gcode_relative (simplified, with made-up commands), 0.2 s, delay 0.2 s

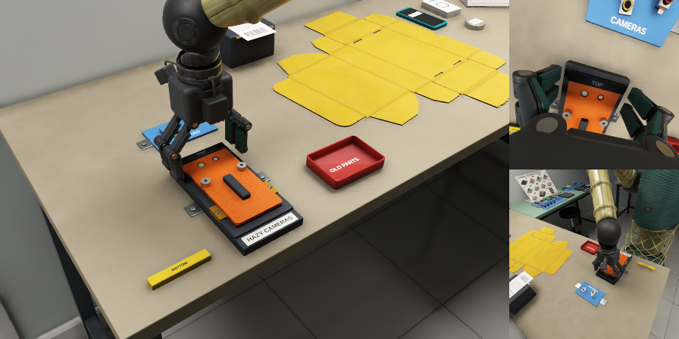R 795 89 33, 0 0 -100, 12 -99 0, 105. Base. Camera 205 328 536, 67 -37 -64, -48 -88 1

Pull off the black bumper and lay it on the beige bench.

G91 G1 X0.3 Y0.0 Z0.5 A0.0 B0.0 C0.0 S79.3
